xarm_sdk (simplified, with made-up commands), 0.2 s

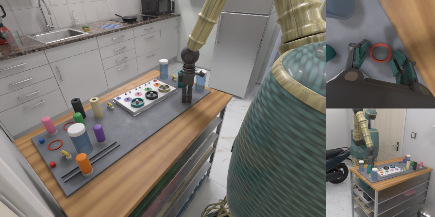R 532 -330 26, 1 0 -100, -48 88 0, 70. Base. Camera 168 403 546, 47 -65 -60, -82 -57 -2
arm.set_servo_cartesian([532.5, -330.3, 26.3, -179.9, 0.4, -151.5])
arm.set_gripper_position(529)
base.move(0.0, 0.0, 0.0)

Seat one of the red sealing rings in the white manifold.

arm.set_servo_cartesian([532.6, -330.7, 27.0, -179.6, 0.0, -151.5])
arm.set_gripper_position(483)
base.move(-0.1, 0.0, 0.0)
